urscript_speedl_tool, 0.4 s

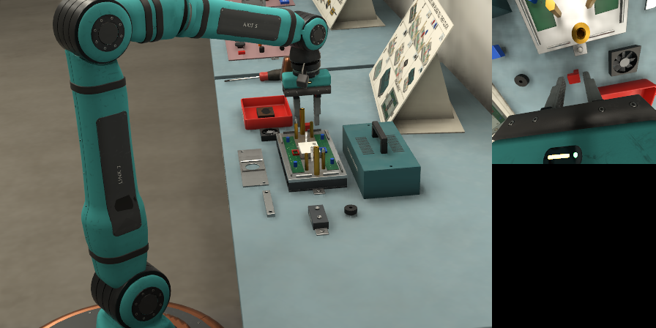R 109 749 1783, 0 100 0, -100 0 -7, 34. Base. Camera 782, -2 43 90, 100 5 0

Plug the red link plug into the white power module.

speedl(in_tool([-0.001, 0.001, 0.008, 0.00, 0.00, 0.00]), a=5)
rq_move(176)
set_base([0.000, 0.000, 0.000])
